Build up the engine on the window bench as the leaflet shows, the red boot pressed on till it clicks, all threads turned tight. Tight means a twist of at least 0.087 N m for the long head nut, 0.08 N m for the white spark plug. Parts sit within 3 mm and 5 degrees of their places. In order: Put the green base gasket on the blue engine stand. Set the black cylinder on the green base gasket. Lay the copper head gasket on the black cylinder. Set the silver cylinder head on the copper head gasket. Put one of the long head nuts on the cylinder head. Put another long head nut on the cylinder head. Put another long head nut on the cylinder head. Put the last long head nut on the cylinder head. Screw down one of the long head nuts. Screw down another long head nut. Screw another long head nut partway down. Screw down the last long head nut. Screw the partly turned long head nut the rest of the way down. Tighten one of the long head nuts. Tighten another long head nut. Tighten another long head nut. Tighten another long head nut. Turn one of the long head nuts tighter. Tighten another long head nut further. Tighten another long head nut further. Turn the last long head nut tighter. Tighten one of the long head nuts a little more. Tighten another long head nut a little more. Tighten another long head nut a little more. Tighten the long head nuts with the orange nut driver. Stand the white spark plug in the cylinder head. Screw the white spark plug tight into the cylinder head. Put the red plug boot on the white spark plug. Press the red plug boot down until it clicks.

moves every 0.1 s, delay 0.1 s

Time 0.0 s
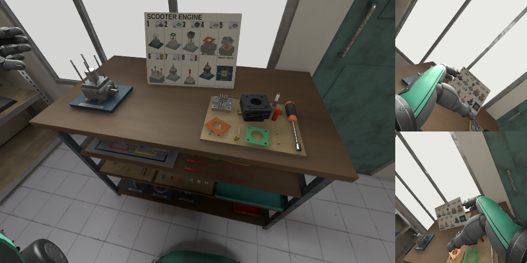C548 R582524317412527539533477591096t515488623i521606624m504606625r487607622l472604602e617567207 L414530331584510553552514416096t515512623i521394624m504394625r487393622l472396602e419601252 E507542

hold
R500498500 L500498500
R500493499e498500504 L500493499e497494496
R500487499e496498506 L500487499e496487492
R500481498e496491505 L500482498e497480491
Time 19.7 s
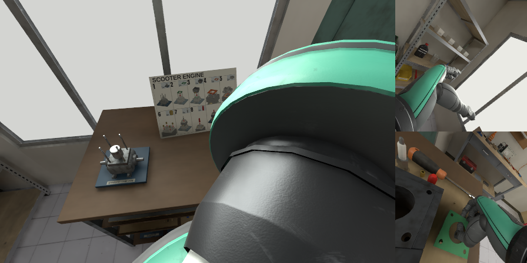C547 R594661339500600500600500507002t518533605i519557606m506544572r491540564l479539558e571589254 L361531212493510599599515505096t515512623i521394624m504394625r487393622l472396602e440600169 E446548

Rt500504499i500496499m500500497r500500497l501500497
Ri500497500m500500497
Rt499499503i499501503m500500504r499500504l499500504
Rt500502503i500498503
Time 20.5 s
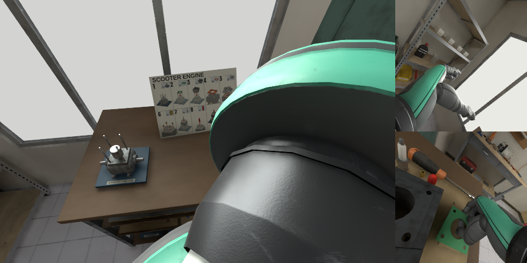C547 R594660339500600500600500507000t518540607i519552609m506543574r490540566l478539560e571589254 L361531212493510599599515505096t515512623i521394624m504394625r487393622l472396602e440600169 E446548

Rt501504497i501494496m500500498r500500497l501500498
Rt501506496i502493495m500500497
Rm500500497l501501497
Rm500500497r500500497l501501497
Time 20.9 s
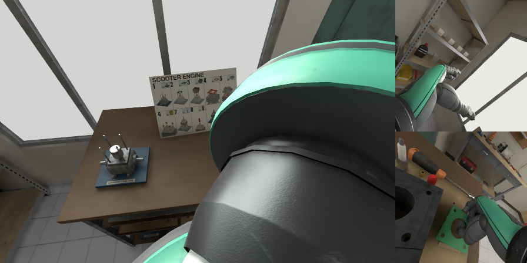C547 R594660339500600500600500507000t518540606i521551608m506543572r490540564l479539558e571589254 L361531212493510599599515505096t515512623i521394624m504394625r487393622l472396602e440600169 E446548

Rm500500497
Rm500500497r500500497l500500498
Ri497495497m500500497r500500497l500500498
Rm500500497l500500498
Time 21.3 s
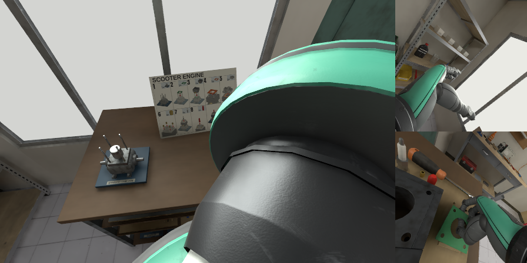C547 R594660339500600500600500507000t518540606i523550608m506543568r490540561l479540555e571589254 L361531212493510599599515505096t515512623i521394624m504394625r487393622l472396602e440600169 E446548

Rm500500497r500501497l500501498
Ri501494496m500500497l500501498
Rm500501498r500501498
Rm500501498r500501499l500501498
Rr500501499
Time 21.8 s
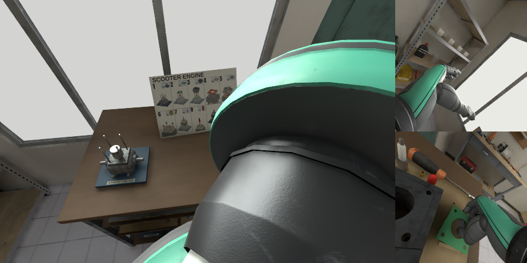C547 R594660339500600500600500507000t517540606i519551608m506544564r490541557l478541552e571589254 L361531212493510599599515505096t515512623i521394624m504394625r487393622l472396602e440600169 E446548

Rm500501499
Rr500501499
Rr500502499
Rr500501499
Rt501503498i501497497m500500501r500500501l500500501
Rt500495501i499507499m500499505l501498503
Rt500486502i498516500m500499509r500498506l501498507
Rt499483502i497518501m500499509r500498509l501498507
hold
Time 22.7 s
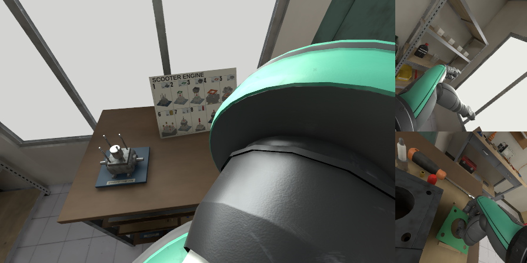C547 R594660339500600500600500507000t517536607i519557607m506544567r490542558l478540553e571589254 L361531212493510599599515505096t515512623i521394624m504394625r487393622l472396602e440600169 E446548

Ri499506500m500500504l500499502
Rt500498499l500500502
hold
hold
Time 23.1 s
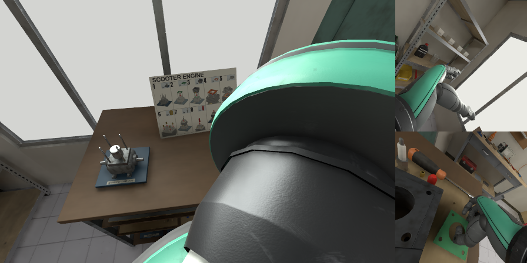C547 R594660339500600500600500507019t517523607i517570608m506544574r490540566l478539560e571589254 L361531212493510599599515505096t515512623i521394624m504394625r487393622l472396602e440600169 E446548

hold
R500495500
R500487500
R500483500
R499485500e509493499
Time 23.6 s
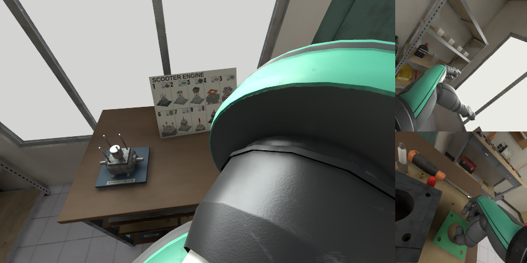C547 R594658339500600500600500507019t517523607i517570608m506544575r490540566l478539560e571588254 L361531212493510599599515505096t515512623i521394624m504394625r487393622l472396602e440600169 E446548

R499490500e509493500
Re505496501
hold
hold
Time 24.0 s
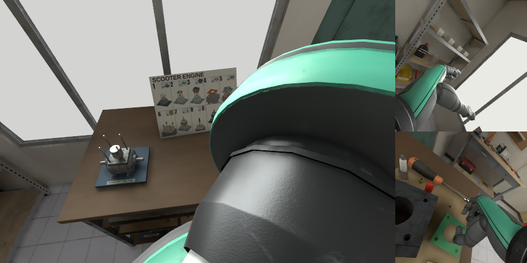C547 R594653339500600500600500507019t517523607i517570608m506544575r490540566l478539560e574586253 L361531212493510599599515505096t515512623i521394624m504394625r487393622l472396602e439600169 E446548

hold
R500501500500501500500
R501503500500503500500
R501505499500504500500
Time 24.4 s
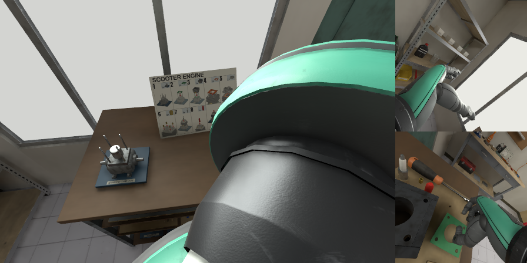C547 R594654339500600500600500506019t517523607i517570608m506544575r490540566l478539560e574586253 L361531212493510599599515505096t515512623i521394624m504394625r487393622l472396602e440600169 E446548

R500506499500504500500
R500506499500503501500
R500505500500502501500
R500505500500501500500
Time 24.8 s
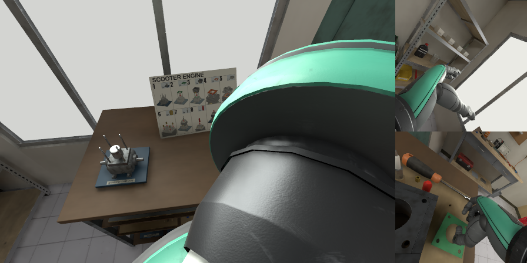C547 R594656338500600500600500501019t517523607i517570608m506544575r490540566l478539560e572588254 L361531212493510599599515505096t515512623i521394624m504394625r487393622l472396602e440600169 E446548

R500505500
R500504500
R500504500
R500505500
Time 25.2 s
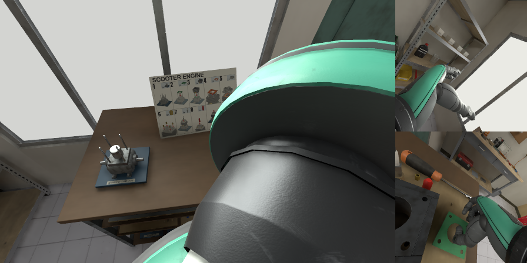C547 R594658339500600500600500500019t517523607i517570608m506544575r490540566l478539560e572589255 L361531212493510599599515505096t515512623i521394624m504394625r487393622l472396602e440600169 E446548

R500505500
R500504500
R500504500
R500505500
